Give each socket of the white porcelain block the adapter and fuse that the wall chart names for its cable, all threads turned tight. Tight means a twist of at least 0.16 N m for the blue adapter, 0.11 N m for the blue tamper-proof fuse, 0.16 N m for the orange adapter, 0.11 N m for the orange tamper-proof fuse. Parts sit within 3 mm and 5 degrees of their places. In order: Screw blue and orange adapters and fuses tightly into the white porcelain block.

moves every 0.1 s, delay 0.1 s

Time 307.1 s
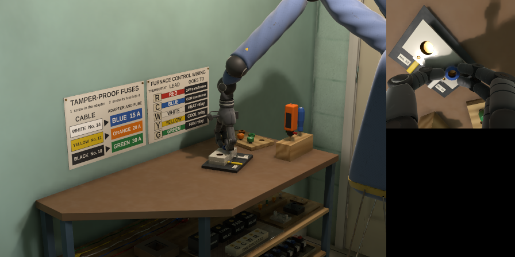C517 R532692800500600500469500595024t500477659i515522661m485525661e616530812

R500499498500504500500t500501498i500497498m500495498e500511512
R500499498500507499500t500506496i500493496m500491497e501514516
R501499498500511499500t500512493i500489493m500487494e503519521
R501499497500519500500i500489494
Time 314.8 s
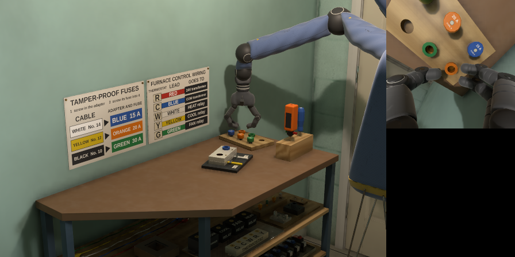C517 R555697877501600500402501519036t500470658i515529660m485528660e657571866

R501509499
R500503499
hold
hold
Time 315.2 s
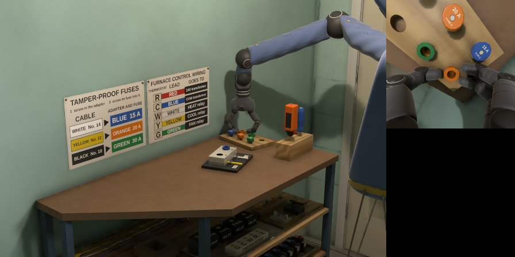C517 R555700877500600500402500519036t500470658i515529660m485528660e657573867

hold
R500499499
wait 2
R500498500
hold
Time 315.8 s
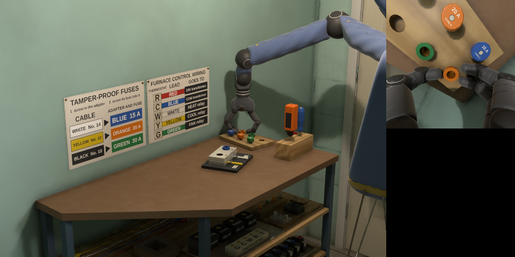C517 R555700877500600500402500519036t500470658i515529660m485528660e657573867

hold
hold
Rt500505500i500496500m500495500
hold
Ri500496500
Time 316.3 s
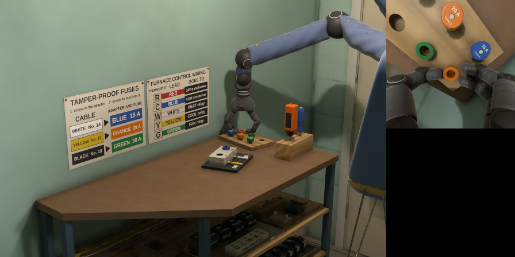C517 R555700878500600500402500519028t500474658i515526660m485524660e657573867

Rt500503500i500496500m500495500
Rt500497500i500496500m500495500
Rt500497500i500496500
Ri500496500m500500501
